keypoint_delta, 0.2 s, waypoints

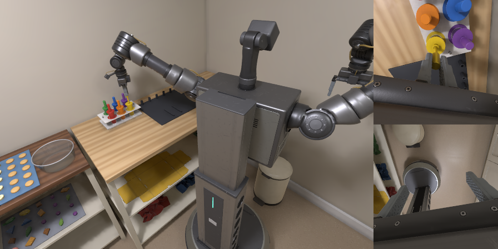R 686 482 811, 0 100 0, 78 0 -63, 110. L -427 575 1164, 0 100 0, -21 0 98, 15. Base. Camera 754, -4 59 81, 100 7 0

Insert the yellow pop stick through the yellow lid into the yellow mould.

R500500500 L500527500501500495499500506 B500500500
